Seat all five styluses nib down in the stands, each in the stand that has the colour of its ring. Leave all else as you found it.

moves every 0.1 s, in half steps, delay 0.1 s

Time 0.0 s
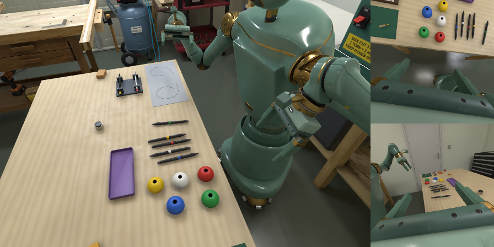C544 R483602471503507400401488496110e515660538 L545614345457590498489497599110e625604323

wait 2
L500500504502502501500
L496500512504506502500
R502498501 L491498518505508503500
L487498525507512504500
L486498535511516506500
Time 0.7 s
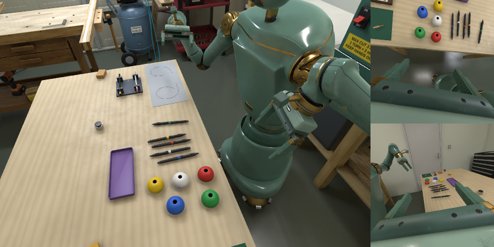C544 R483601471503507400401488496110e515660538 L543614349456590504495493600110e624603323

L484496543517518507500
L482492552520518508500
L480488560524520510500
L481484567528522510500
L481478574535522511500
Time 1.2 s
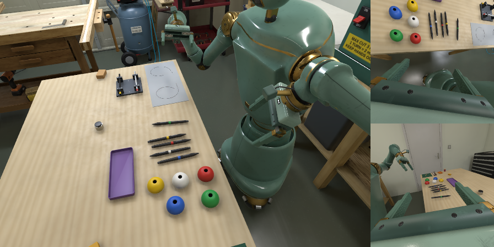C544 R483601471503507400401488496110e515660538 L539613361452584526512477596110e623602322

L483468579540520514500
L486458583547516514500
L486446583553514512500
L484436577558510510500e492498498
L482424568563502509500e492502498
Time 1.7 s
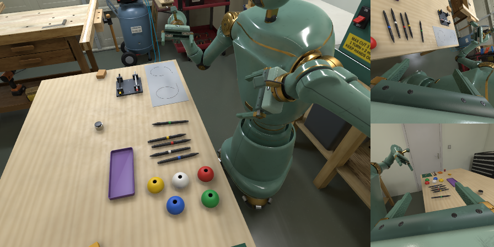C544 R483601471503507400401488496110e515660538 L534600385452556567530438573110e621598321

L477414556569496507500e496502498
L472408540573492502500e496498498
L463404519575484499500e496496500
L452408493576476493500e497498501
L444416468575470490500e497500501
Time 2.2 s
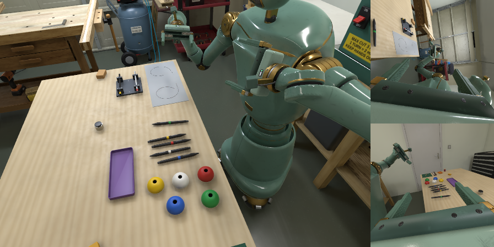C544 R483601471503507400401488496110e515660538 L525576393442505581524405523110e620596321

L436428441575464490500
R500500500 L429444415572456488500
L427468394566450487500
L429492381557448487500
L430518380547448484500e476548494
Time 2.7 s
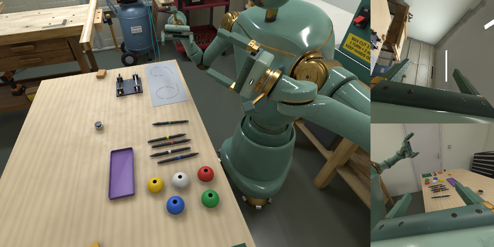C544 R483601471503507400401488496110e515660538 L508565373416474548514405473110e619598321

L433544392534452477500e460560495
L430574422521462468500e444564495
L429590463507474461500e427560498
L432602509495490454500e414552500
L438606549483506450500e409538502
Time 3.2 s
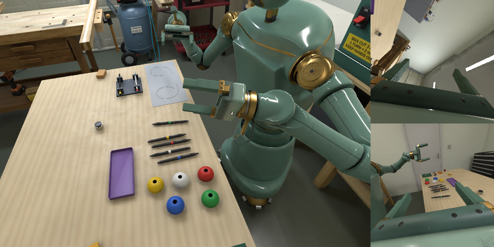C544 R483601471503507400401488496110e516660538 L487585354401498513496409459110e602615320

L452604579472520449500e405522504
L468598599463532451500e406508507
L487590602454540453500e410496511
L504578590451544460500e421488513
L515566571450546467500e433484512
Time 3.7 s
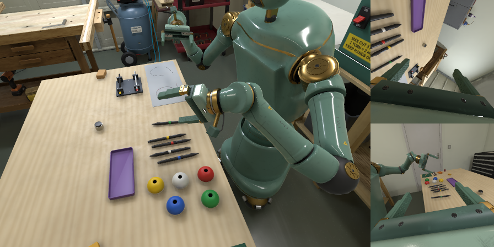C544 R483601471503507400401488496110e515660538 L480609376415543530454411496110e581618322

L521558550450542471500e442484512
L523546533453538478500e453484512
L524536519457536482500e463486510
L521528507462532487500e470486509
L517522502467528489500e476488508
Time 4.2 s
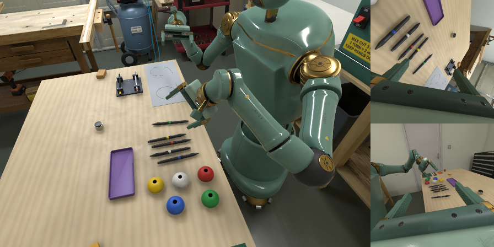C544 R483601471503507400401488496110e515660538 L485622386440573532446433552110e567614325

L514518499473522490500e480490508
L513512498477518492500e486492506
L510508498483514493500e488494505
L507504499488510496500
hold
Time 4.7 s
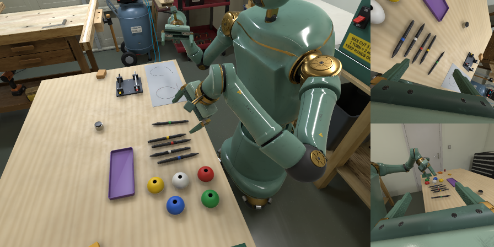C544 R483601471503507400401488496110e516660538 L489626386450583525454451574110e563612326

hold
L500500500500500500500
L500500500
L501496498501502498460
L501484494498504495460
L499478486495506488460
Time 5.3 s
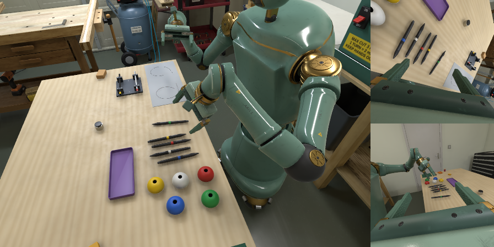C544 R483601471503507400401488496110e516660538 L489626386452584525455452575095e562611326

L495486475493512478460
L490500463491518470469
L487514459489520469500
L488524462489518469500
L489532465489518469500
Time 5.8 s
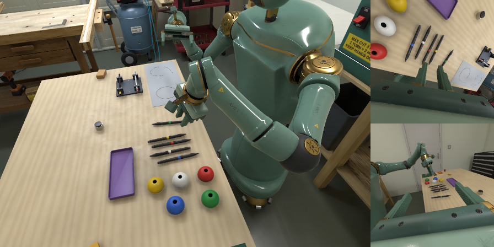C544 R483602471503507400401488496110e516660538 L486626377477595522458469585025e554602329

L490538468489518469500
L494540472487518468500
L498540474487518468500
L499540477489518469500
L500538478490518472500
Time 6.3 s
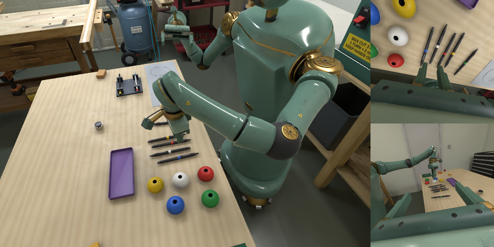C544 R483601471503507400401488496110e516660538 L484637369510599514467490594025e544599337

L503536486492514477500
L502530492494508486500
L502518496497504494500
hold
hold
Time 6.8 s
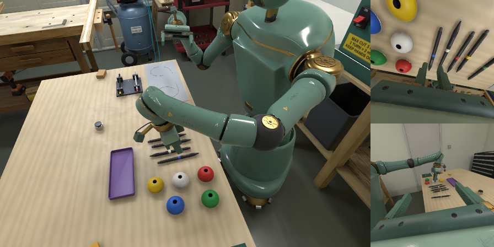C544 R483602471503507400401488496110e516660538 L484644366526596507476500597025e539599341

hold
hold
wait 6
L500520500
L498540499498500499500
L500548500
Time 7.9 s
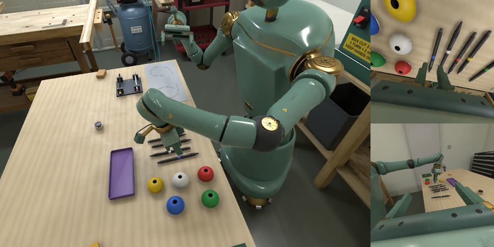C544 R483601471503507400401488496110e516660538 L484647366525596506476500597025e540601341

L500546500
L500534500
L500522500
L502512501
L502506501
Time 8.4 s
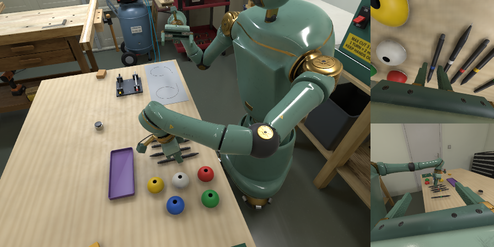C544 R483601471503507400401488496110e516660538 L484657366526596506476500597025e540609342

hold
L500500500
L500500500500500500475
hold
hold
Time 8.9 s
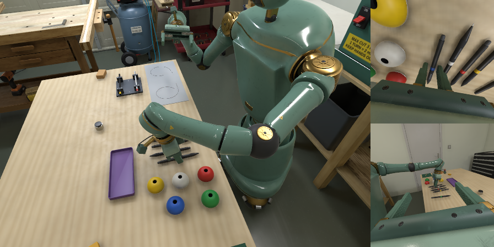C544 R483601471503507400401488496110e516660538 L484658366526596506476500597011e540609342

hold
L502496501
L502482501
L502468501
L502454501
L502450501
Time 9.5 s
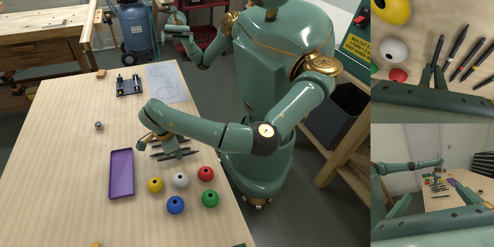C544 R483601471503507400401488496110e516660538 L484653366526596506476500597011e540607342

L500466500
hold
hold
L500484491498500508500
L500468482496500516500
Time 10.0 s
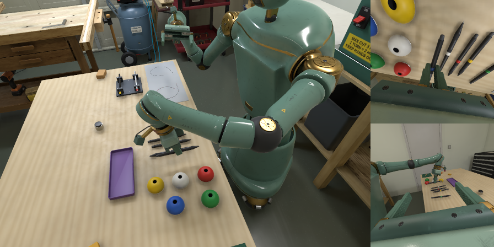C544 R483602471503507400401488496110e516660538 L484646365524597505476501597011e540601341

L500458466493500526500
L496456452489500533500
L495460445490498536500
L495466445490498536500e547524466
L497468446488498536500
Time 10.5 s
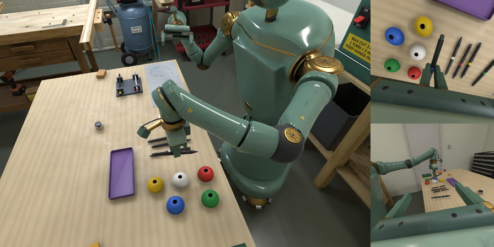C544 R483602471503507400401488496110e515660538 L483636353494600498475501597011e551603331

L497470446488498536500
L496472448489500537500
L497476451489500537500
L497480453488498536500
L498482456489498537500
